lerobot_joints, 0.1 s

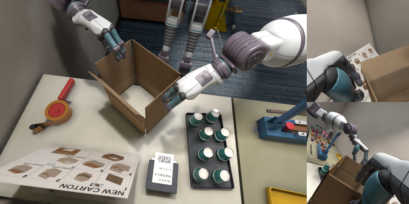R joints 82 67 -76 111 122 -31 -48, 650 -165 303, 19 43 -88, 35 81 47, 50, tips 21 23 153, 30 93 154, 6 94 154. L joints 81 51 -70 105 63 -39 37, 762 87 294, 14 -40 -91, -87 39 -30, 10, tips 21 -43 153, 30 -73 154, 6 -74 155. Torso joints 535. Base. Camera 1032 104 784, -44 -12 -89, -33 95 3
{"right_j1.pos": 82.5, "right_j2.pos": 66.7, "right_j3.pos": -75.9, "right_j4.pos": 110.9, "right_j5.pos": 122.3, "right_j6.pos": -31.4, "right_j7.pos": -48.4, "right_grip.pos": 42, "right_thumb_x.pos": 20.9, "right_thumb_y.pos": 23.2, "right_thumb_z.pos": 152.8, "right_index_x.pos": 30.1, "right_index_y.pos": 93.3, "right_index_z.pos": 154.3, "right_middle_x.pos": 5.9, "right_middle_y.pos": 93.6, "right_middle_z.pos": 154.1, "left_j1.pos": 80.8, "left_j2.pos": 50.9, "left_j3.pos": -70.4, "left_j4.pos": 105.3, "left_j5.pos": 62.6, "left_j6.pos": -38.6, "left_j7.pos": 36.7, "left_grip.pos": 8, "left_thumb_x.pos": 21.5, "left_thumb_y.pos": -43.3, "left_thumb_z.pos": 152.8, "left_index_x.pos": 30.0, "left_index_y.pos": -72.6, "left_index_z.pos": 154.1, "left_middle_x.pos": 5.8, "left_middle_y.pos": -73.8, "left_middle_z.pos": 154.6, "t1.pos": 534.8, "forward.pos": 0.0, "left.pos": 0.0, "turn_left.pos": 0.0}

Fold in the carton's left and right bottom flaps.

{"right_j1.pos": 82.9, "right_j2.pos": 66.8, "right_j3.pos": -76.5, "right_j4.pos": 110.8, "right_j5.pos": 123.4, "right_j6.pos": -31.1, "right_j7.pos": -49.4, "right_grip.pos": 42, "right_thumb_x.pos": 21.0, "right_thumb_y.pos": 23.2, "right_thumb_z.pos": 152.8, "right_index_x.pos": 30.2, "right_index_y.pos": 93.1, "right_index_z.pos": 154.3, "right_middle_x.pos": 5.8, "right_middle_y.pos": 94.4, "right_middle_z.pos": 154.1, "left_j1.pos": 80.9, "left_j2.pos": 50.8, "left_j3.pos": -70.4, "left_j4.pos": 105.2, "left_j5.pos": 62.8, "left_j6.pos": -38.7, "left_j7.pos": 36.6, "left_grip.pos": 8, "left_thumb_x.pos": 21.5, "left_thumb_y.pos": -42.9, "left_thumb_z.pos": 152.9, "left_index_x.pos": 30.0, "left_index_y.pos": -72.9, "left_index_z.pos": 154.2, "left_middle_x.pos": 5.8, "left_middle_y.pos": -74.0, "left_middle_z.pos": 154.4, "t1.pos": 534.6, "forward.pos": 0.0, "left.pos": 0.0, "turn_left.pos": 0.0}
